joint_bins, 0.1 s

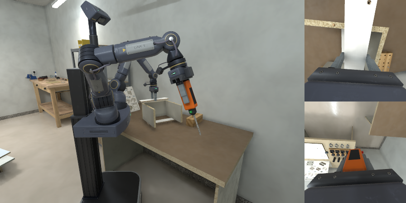R joints 72 30 82 74 -63 82 32, 492 -504 443, 31 -21 -93, 54 84 -1, 42. L joints -17 23 -49 116 7 40 -11, 366 343 215, 2 -8 -100, -38 92 -9, 65. Torso joints 582. Base. Camera 352 -1079 597, 0 96 -27, 100 0 -1

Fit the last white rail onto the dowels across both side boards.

128 128 128 128 128 128 128 74 127 133 131 122 131 130 132 128 128 128 128 128
